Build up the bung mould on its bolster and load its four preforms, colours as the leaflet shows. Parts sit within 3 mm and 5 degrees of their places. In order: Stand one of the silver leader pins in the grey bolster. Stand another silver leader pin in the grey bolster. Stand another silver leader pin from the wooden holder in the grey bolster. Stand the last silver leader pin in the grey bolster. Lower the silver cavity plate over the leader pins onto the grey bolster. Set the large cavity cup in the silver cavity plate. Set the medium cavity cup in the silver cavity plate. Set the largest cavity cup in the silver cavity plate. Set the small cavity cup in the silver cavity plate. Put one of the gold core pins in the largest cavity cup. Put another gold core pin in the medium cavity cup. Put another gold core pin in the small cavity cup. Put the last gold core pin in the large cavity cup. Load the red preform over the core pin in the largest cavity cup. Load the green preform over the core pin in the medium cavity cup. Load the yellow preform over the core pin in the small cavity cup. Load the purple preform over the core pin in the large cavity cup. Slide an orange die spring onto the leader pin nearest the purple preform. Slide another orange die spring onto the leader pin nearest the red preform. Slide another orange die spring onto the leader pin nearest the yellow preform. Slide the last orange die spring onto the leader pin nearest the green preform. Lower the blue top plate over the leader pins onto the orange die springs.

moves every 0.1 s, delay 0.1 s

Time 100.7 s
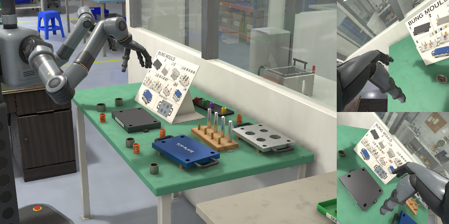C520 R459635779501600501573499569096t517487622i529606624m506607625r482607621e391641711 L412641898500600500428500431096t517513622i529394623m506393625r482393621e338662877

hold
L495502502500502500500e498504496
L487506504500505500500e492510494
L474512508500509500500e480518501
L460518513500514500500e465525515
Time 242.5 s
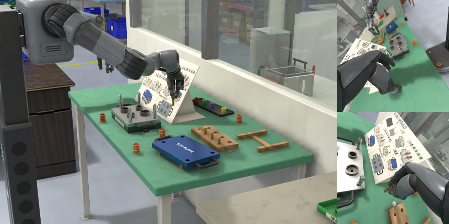C520 R500667782501600501529499596000t516537623i524556625m506548622r487542557e465607674 L414661876500600500436500577061t517492624i527415625m506414625r487460567e328578862

R452492526e498511515
R456500524e497513517
R462509521
R472519515
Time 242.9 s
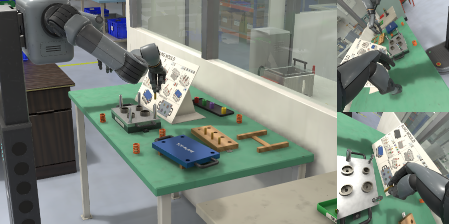C520 R479665793501600501529499596000t516537623i524556625m506548622r487542557e463613679 L414661876500600500436500577061t517492624i527415625m506414625r487460567e328578862

R482526509
R491526505
R496522502
R499515500
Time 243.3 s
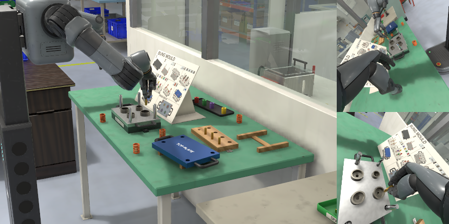C520 R470675798500600501529499596000t516537623i524556625m506548622r487542557e458620684 L414661876500600500436500577061t517492624i527415625m506414625r487460567e328577862

R500510499
R500505500
R500502500
hold
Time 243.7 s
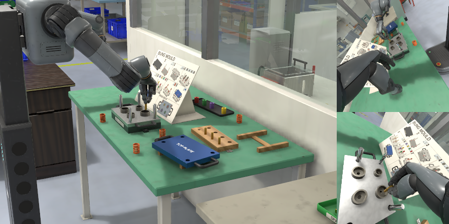C520 R470679798500600501529499596000t516537623i524556625m506548622r487542557e458621684 L414661876500600500436500577061t517492624i527415625m506414625r487460567e328578862

hold
hold
R500501500500500501500
R499503500501500503500
R499504500501500504500
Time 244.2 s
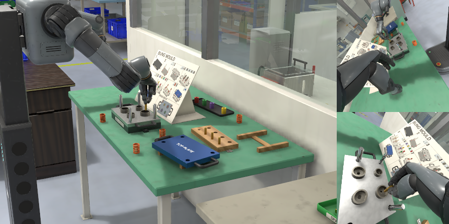C520 R470679798500600501529499596000t516537623i524556625m506548622r487542557e458622684 L414661876500600500436500577061t517492624i527415625m506414625r487460567e328578862

R499505499501500503500
R499505499
R499505499
R500505500
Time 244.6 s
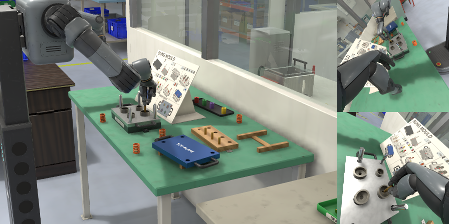C520 R470682798496600502529499596000t516537623i524556625m506548622r487542557e457622684 L414661876500600500436500577061t517492624i527415625m506414625r487460567e328578862

R500506500
R500506500
R500505500
R500505500
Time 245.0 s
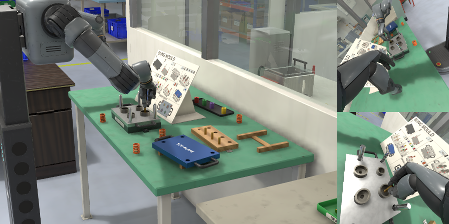C520 R470684798496600502529499596000t516537623i524556625m506548622r487542557e456623685 L414661876500600500436500577061t517492624i527415625m506414625r487460567e328578862

R500506499t504509498i499489496r500501499
R500506499
R500505500
R499505501
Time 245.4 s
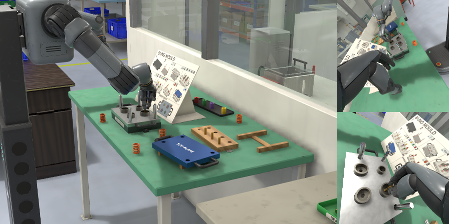C520 R470687797496600502529499596000t517536624i524555625m506548622r486543556e456624685 L414661876500600500436500577061t517492624i527415625m506414625r487460567e328578862

R499505500
R500504500
hold
hold
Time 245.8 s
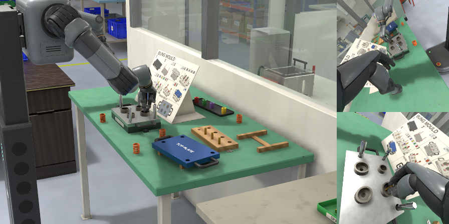C520 R470688798496600502529499596000t517536624i524555625m506548622r486543556e455624685 L414661876500600500436500577061t517492624i527415625m506414625r487460567e328578862

hold
R500500500t501505498i500495498
R500499500t500499500i500499500
Ri500501500m500501500
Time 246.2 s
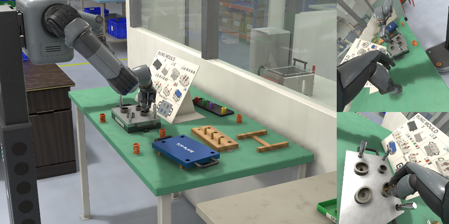C520 R470688798496600502529499596000t516536624i524556625m506548622r486543556e455624685 L414661876500600500436500577061t517492624i527415625m506414625r487460567e328578862

Rt500499500i500502500m500502500
Rt501498500i500502500m500503500
Rt501497500i500503500m500504500
Rt500492500i501508500m500513502r500498504
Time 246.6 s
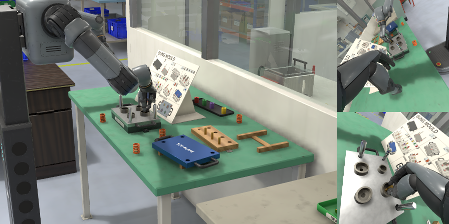C520 R470688798496600502529499596004t517533624i524558625m506550622r486543556e455624685 L414661876500600500436500577061t517492624i527415625m506414625r487460567e328578862

Ri501509499m500515502r500497506
Rt500496500m500512502r500498507
Rm500506501r500499506
R500499499i500501500r500500504
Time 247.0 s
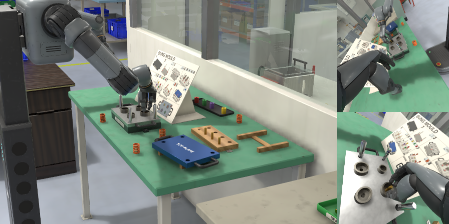C520 R470688798496600502529499596023t517527624i525567624m506566624r487540564e455624685 L414661876500600500436500577061t517492624i527415625m506414625r487460567e328578862

R500493499t500496500i500504500m500505500r500500503
R501485499
R503472498t500497500
R508462495
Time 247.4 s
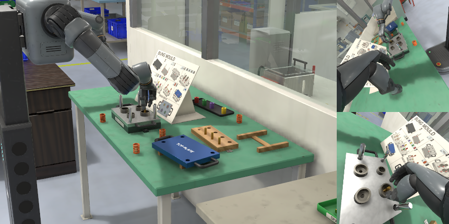C520 R470684797496600502529499596030t517524624i526570624m506570624r487540566e456623684 L414661876500600500436500577061t517492624i527415625m506414625r487460567e328578862

R520467487500504500500
R532478478500508500500e509483481
R540493471499509500500
R544504469499510499500
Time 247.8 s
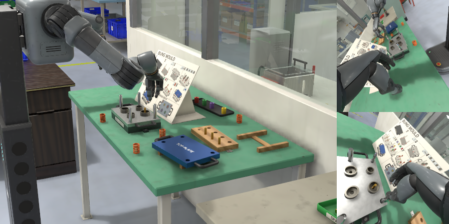C520 R480671791497600503536499593031t517523624i526571625m506571624r487540567e460617679 L414661876500600500436500577061t517492624i527415625m506414625r487460567e328578862

R545510469499510500500
R544511470499509500500
R545510469499510499500
R545511469499510499500
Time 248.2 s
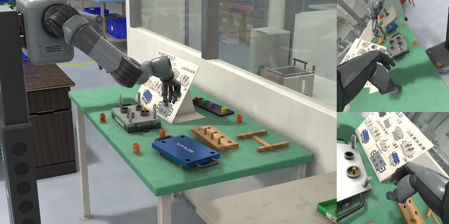C520 R499675777497600502549500587031t517523624i526571625m506571624r487540567e460613672 L414661876500600500436500577061t517492624i527415625m506414625r487460567e328578862

R545511469500510499500
R545511469500509499500
R544510469499509499500
R544509470499510499500e504494502
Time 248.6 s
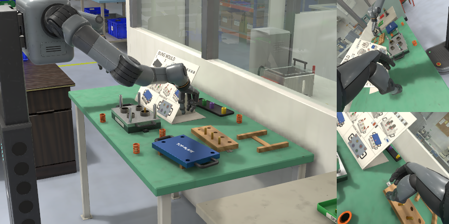C520 R519680764498600502561500579031t517523624i526571625m506571624r487540567e460611669 L414661876500600500436500577061t517492624i527415625m506414625r487460567e328578862

R542511471499510499500e504496504
R539512473499509499500e504499507
R524512483499507499500e501503507
R510510493
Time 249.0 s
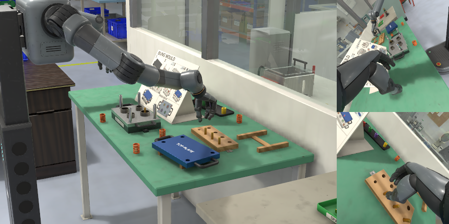C520 R536685752499600500571500570031t517523624i526571625m506571624r487540567e462610670 L414661876500600500436500577061t517492624i527415625m506414625r487460567e328578862

R501507499500501499500
hold
hold
hold
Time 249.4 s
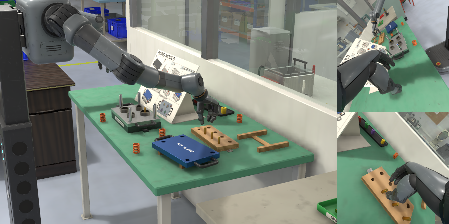C520 R537687751500600500573500569031t517523624i526571625m506571624r487540567e462611672 L414661876500600500436500577061t517492624i527415625m506414625r487460567e328577862

R500504499t500504500i500498500m500498500
R499509498t500506500i500496500m500496500
R499515498501500499500t500506500i500496500m500496500
R499518499t500505500i500496500m500495500
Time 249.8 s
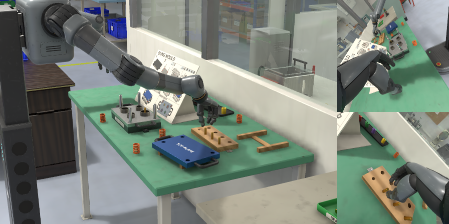C520 R537690751500600501573499569024t517527624i525568625m506568624r487540567e462612672 L414661876500600500436500577061t517492624i527415625m506414625r487460567e328577862

R499516499t500504500i500496500m500495500
R500510500t500504500i500496500m500495500
Rt500504500i500495500m500495500
Rt500505500i500495500m500495500
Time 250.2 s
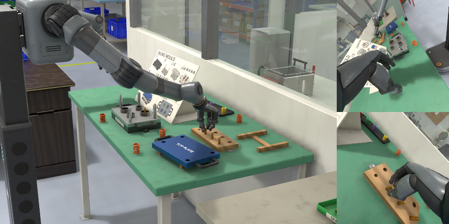C520 R537696751501600501573499569014t517532624i525563625m506562624r487540567e460614674 L414661876500600500436500577061t517492624i527415625m506414625r487460567e328577862

Rt500505500i500495500m500495500
Rt500505500i500495500m500495500
Ri500495500m500495500
Rt500500499i500500499m500495500
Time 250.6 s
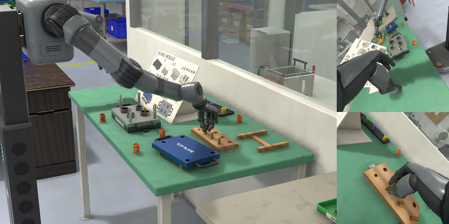C520 R537695751501600501573498569004t517537624i525559625m506556625r487540567e460615675 L414661876500600500436500577061t517492624i527415625m506414625r487460567e328577862

Rt501504499i500497499m500500499
Rt501509497i500496498m500499498r500500498
Rt501513496i499493498m500498498r500500497
Rt501512496i499492498
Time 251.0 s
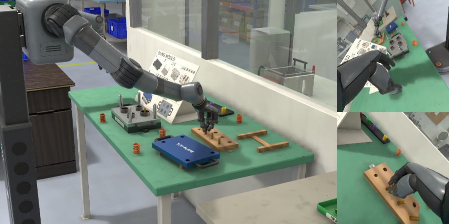C520 R537696751501600501573498569001t516538623i525559625m506553623r487540566e460615674 L414661876500600500436500577061t517492624i527415625m506414625r487460567e328577862

R500500500m500498499r500500497
Rt503509497i499491497r500500497
R500499500r500500497
R500493500r500500497
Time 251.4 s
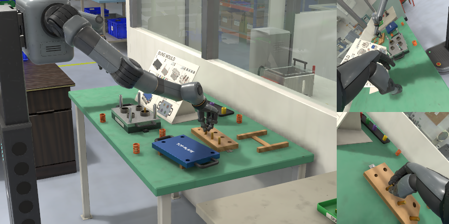C520 R537696751501600501573498569000t516540623i525559625m506551622r487540562e460615675 L414661876500600500436500577061t517492624i527415625m506414625r487460567e328577862

R500484500
R496471501t503510497m500499500r500501497
R490463504
R477466510500499500500
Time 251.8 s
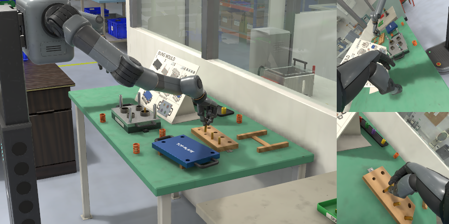C520 R536687751501600501573498569000t516540623i525559625m506551622r487541558e461612671 L414661876500600500436500577061t517492624i527415625m506414625r487460567e328577862

R464474516500497500500i499491497r500501499
R456482521500496500500
R454487522500496500500e495502492
R452489523500496501500
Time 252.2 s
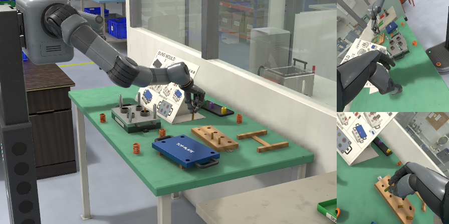C520 R520676759502600502570498572000t516540623i525559625m506551623r487542557e458611664 L414661876500600500436500577061t517492624i527415625m506414625r487460567e328578862

R453489522500495501500
R452489523500495501500
R452490522500496500500
R452489522500496500500
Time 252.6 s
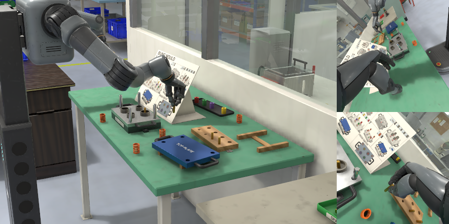C520 R500672768501600502565498576000t516540623i525559625m506551623r487542557e456613663 L414661876500600500436500577061t517492624i527415625m506414625r487460567e328578862

R453489523500496500500
R453489522500496500500
R453489522500496501500
R453489523500495501500
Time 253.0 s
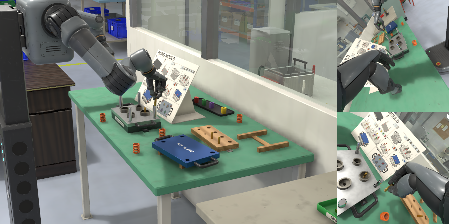C520 R479667778502600502560498580000t516540623i525559625m506551623r487542557e453619666 L414661876500600500436500577061t517492624i527415625m506414625r487460567e328578862

R454492522500495500500t504509497r500501499e499510519
R457501520500496500500
R462511518500496500500
R473521512t503508498
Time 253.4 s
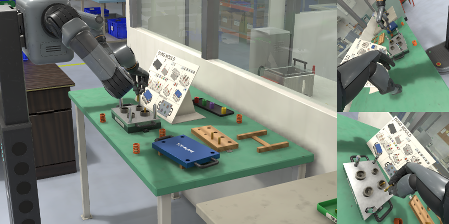C520 R460666787501600502555498583000t516540623i525559625m506551623r486543556e452624674 L414661876500600500436500577061t517492624i527415625m506414625r487460567e328577862

R484526507500498501500t503504499i499493498m500502501
R492525503t502503499i499494498r500499501
R497520501r500499502
R499515500
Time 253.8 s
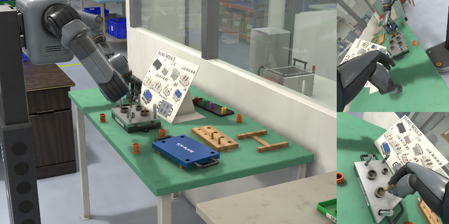C520 R454676790500600501553499585001t517538624i525558625m506552623r486542557e448629678 L414661876500600500436500577061t517492624i527415625m506414625r487460567e328577862

R500510500r500500502
R500505500
R500502500
hold
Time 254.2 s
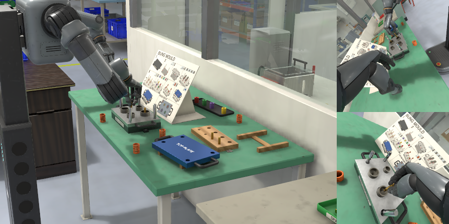C520 R454680790500600502553498585001t517538624i524558625m506553623r487542559e446630678 L414661876500600500436500577061t517492624i527415625m506414625r487460567e328577862

hold
hold
R499501500501500498500
R498503499502500496500
R496504499502500495500
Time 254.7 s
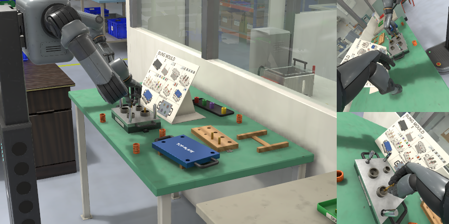C520 R454680790501600502553497585001t517538624i524558625m506553623r487542559e446630677 L414661876500600500436500577061t517492624i527415625m506414625r487460567e328577862

R497505499502500496500
R498505500
R499506500501500499500
R500505500
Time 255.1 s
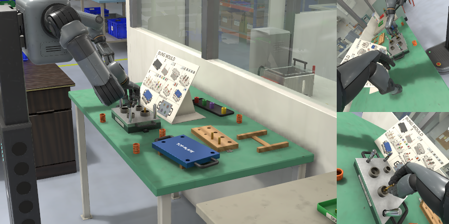C520 R452682790507600505553492585001t517538624i524558625m506553623r487542559e443632676 L414661876500600500436500577061t517492624i527415625m506414625r487460567e328578862

R500505500
R500505500
R500506500e502499501
R500506500
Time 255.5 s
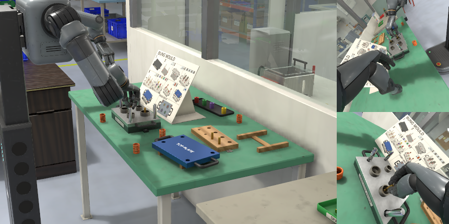C520 R452685790507600505553492585001t517538624i524558625m506553623r487542559e442632676 L414661876500600500436500577061t517492624i527415625m506414625r487460567e328578862

R500505500
R500505500
R500505499
R500506499
